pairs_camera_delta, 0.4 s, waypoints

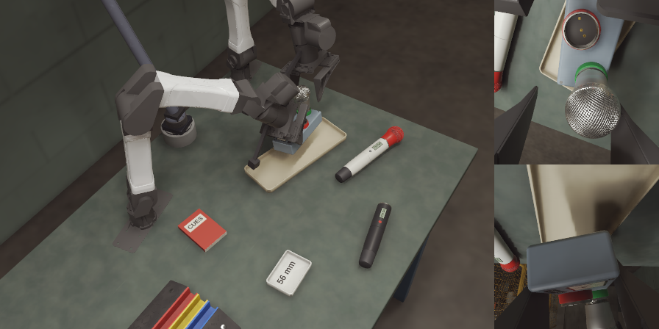R 113 -66 1388, 51 13 85, -81 -25 52, 62. L 158 -185 1396, 28 73 63, -77 -23 60, 75. Camera 1960, -7 -65 -76

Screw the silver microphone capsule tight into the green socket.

R: position x=+0 y=+0 z=+0 rotation rx=+0.4 ry=+0.1 rz=-0.3 grip=-10 | L: position x=-6 y=-1 z=+4 rotation rx=+0.0 ry=-1.4 rz=+1.3
